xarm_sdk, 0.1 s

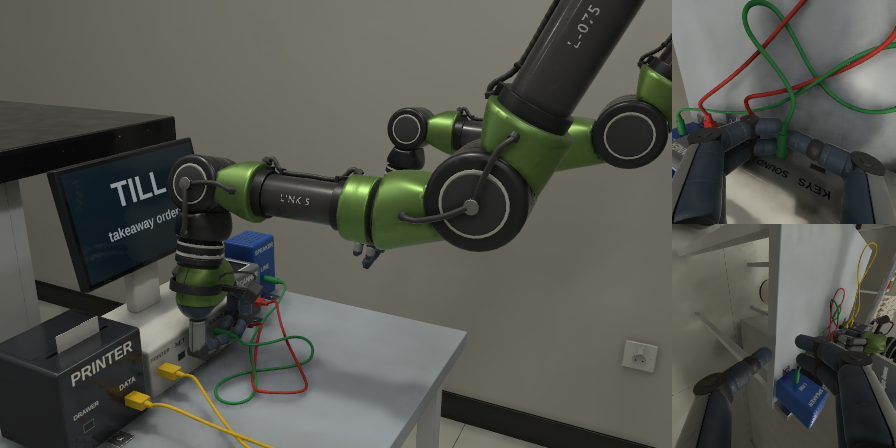R 561 62 73, -12 72 -68, -36 61 71, 25, tips 0 -22 145, 12 20 147, -12 20 147. L 556 360 27, 13 -40 -91, -26 87 -42, 4, tips 0 10 128, 12 -10 130, -12 -12 131. Base. Camera -101 824 461, 66 -68 -31, -72 -69 0
right.set_servo_cartesian([560.8, 61.8, 72.5, 134.0, 10.6, -160.5])
right.set_gripper_position(169)
right.move_thumb(0.0, -21.8, 145.5)
right.move_index(11.5, 20.5, 146.8)
right.move_middle(-11.5, 20.3, 146.8)
left.set_servo_cartesian([556.4, 359.7, 27.5, -155.3, 0.7, -163.0])
left.set_gripper_position(25)
left.move_thumb(0.0, 10.2, 128.1)
left.move_index(11.5, -9.7, 130.2)
left.move_middle(-11.5, -11.6, 130.6)
base.move(0.0, 0.0, 0.0)

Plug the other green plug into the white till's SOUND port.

right.set_servo_cartesian([561.9, 62.2, 72.0, 133.9, 10.6, -160.5])
right.set_gripper_position(171)
right.move_thumb(0.0, -21.1, 145.4)
right.move_index(11.5, 20.0, 146.7)
left.set_servo_cartesian([561.7, 361.7, 28.5, -155.3, 0.9, -163.1])
left.set_gripper_position(0)
left.move_thumb(0.0, -3.0, 119.3)
left.move_index(11.5, 1.3, 124.6)
left.move_middle(-11.5, -0.1, 124.0)
